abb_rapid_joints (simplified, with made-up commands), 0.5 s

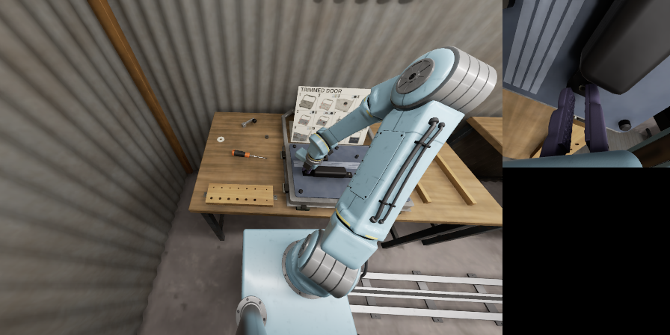R joints 34 37 29 130 -53 28 -106, 440 -74 103, 0 0 -100, -73 -68 -1, 13. Torso joints 564. Base. Head 0 55. Camera 12 185 740, 57 0 -82, 0 -100 0
MoveAbsJ [34.5,36.9,29.4,129.7,-53.1,27.5,-106.5], v10, fine, tool0;
g_MoveTo 13.0;
Set_torso [563.8];
Set_base [0.0,0.0,0.0];
Set_head [0.0,55.0];

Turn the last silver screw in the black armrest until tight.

MoveAbsJ [43.6,42.8,41.4,128.4,-69.2,35.9,-152.2], v100, fine, tool0;
